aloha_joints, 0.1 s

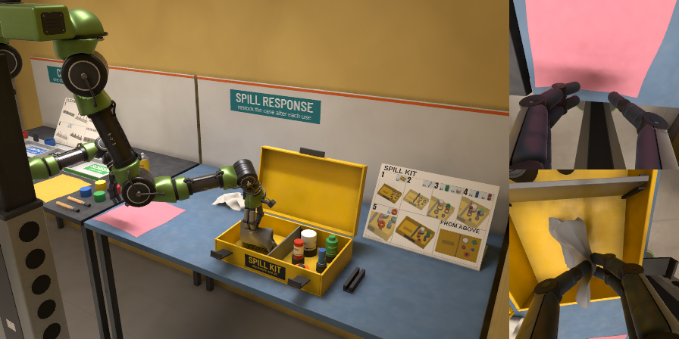R joints 42 10 87 25 -72 134, 465 -521 937, -9 0 -100, -100 -2 9, 0, tips 0 -11 144, 12 3 146, -12 3 146. L joints -15 -11 108 38 -86 106, 380 71 927, 0 0 -100, 0 -100 0, 40, tips 0 29 145, 12 -28 146, -12 -28 147. Torso joints 782. Base. Camera -718 -1299 1736, 78 51 -38, 54 -84 -1
[-0.259, -0.196, 1.885, 0.671, -1.497, 1.847, 0.32, 0.000, 0.029, 0.145, 0.012, -0.028, 0.146, -0.012, -0.028, 0.147, 0.734, 0.177, 1.518, 0.428, -1.252, 2.339, 0.00, 0.000, -0.011, 0.144, 0.012, 0.003, 0.146, -0.012, 0.003, 0.146, 0.782, 0.000, 0.000, 0.000]

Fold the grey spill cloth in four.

[-0.259, -0.196, 1.885, 0.671, -1.497, 1.846, 0.32, 0.000, 0.029, 0.145, 0.012, -0.029, 0.146, -0.012, -0.029, 0.147, 0.730, 0.182, 1.634, 0.463, -1.355, 2.341, 0.00, 0.000, 0.008, 0.135, 0.012, -0.011, 0.139, -0.012, -0.012, 0.138, 0.782, 0.000, 0.000, 0.000]
